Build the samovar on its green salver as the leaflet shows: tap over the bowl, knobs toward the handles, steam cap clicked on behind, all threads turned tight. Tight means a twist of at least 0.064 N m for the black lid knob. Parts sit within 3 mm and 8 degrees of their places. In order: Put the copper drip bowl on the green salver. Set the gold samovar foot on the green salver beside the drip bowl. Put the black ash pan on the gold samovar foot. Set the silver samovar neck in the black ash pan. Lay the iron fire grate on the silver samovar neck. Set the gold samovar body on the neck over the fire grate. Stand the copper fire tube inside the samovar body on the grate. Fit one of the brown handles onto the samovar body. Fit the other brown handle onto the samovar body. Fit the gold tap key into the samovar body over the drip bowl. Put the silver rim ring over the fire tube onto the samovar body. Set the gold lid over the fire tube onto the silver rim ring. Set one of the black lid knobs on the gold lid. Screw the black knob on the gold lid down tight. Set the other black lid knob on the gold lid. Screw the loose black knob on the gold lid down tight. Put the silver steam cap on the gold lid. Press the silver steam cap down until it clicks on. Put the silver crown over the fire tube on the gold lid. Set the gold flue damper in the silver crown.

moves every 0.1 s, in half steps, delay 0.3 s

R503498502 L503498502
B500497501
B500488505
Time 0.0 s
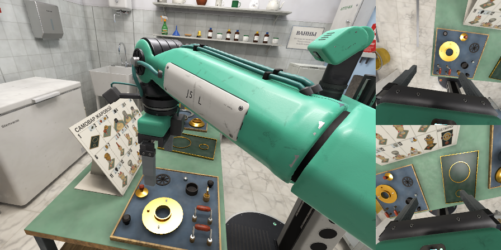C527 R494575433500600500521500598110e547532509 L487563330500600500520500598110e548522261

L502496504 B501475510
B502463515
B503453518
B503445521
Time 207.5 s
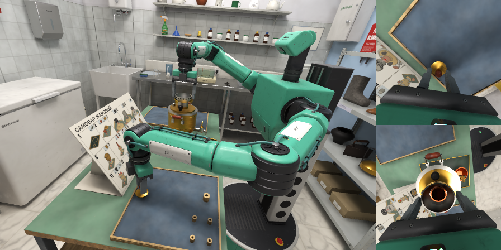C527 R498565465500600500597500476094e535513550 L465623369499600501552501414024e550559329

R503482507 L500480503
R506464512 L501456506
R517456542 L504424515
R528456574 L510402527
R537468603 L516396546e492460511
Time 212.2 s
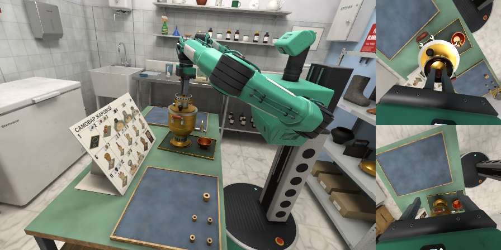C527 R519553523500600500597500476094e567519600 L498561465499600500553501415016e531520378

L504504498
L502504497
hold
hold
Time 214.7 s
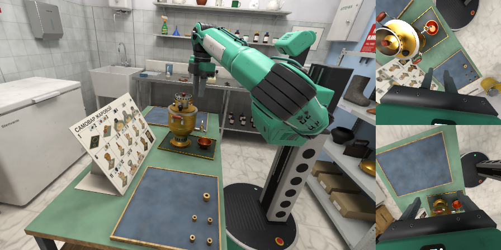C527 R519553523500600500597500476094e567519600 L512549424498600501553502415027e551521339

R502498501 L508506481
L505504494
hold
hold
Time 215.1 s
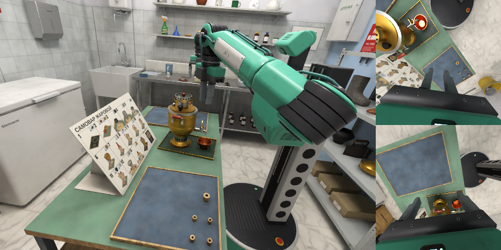C527 R519553523500600500597500476094e566519600 L518550407498600501553502415027e560526328

hold
hold
L502498501
L502498504
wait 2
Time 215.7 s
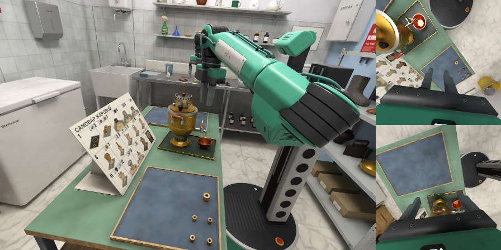C527 R519553523500600500597500476094e566519600 L518551406499600501553501415027e561526327

hold
hold
hold
hold
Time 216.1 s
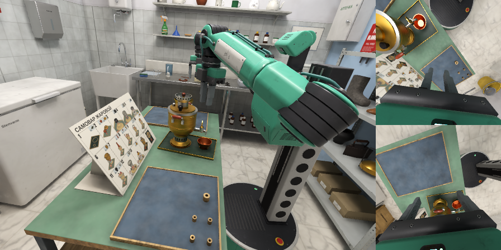C527 R519553523500600500597500476094e566519600 L518551406499600501553501415027e560526328

hold
hold
hold
hold
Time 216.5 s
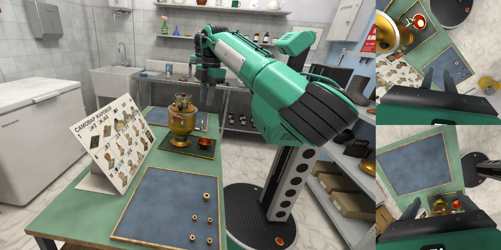C527 R519553523500600500597500476094e566519600 L518551406499600501553501415027e560526328

hold
hold
hold
hold
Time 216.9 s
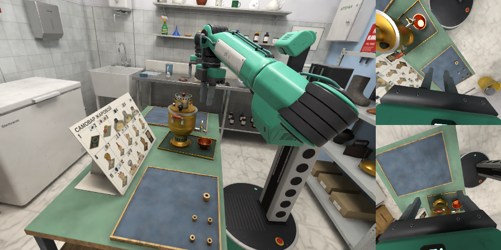C527 R519553523500600500597500476094e566519600 L518551406499600501553501415027e560526328

done
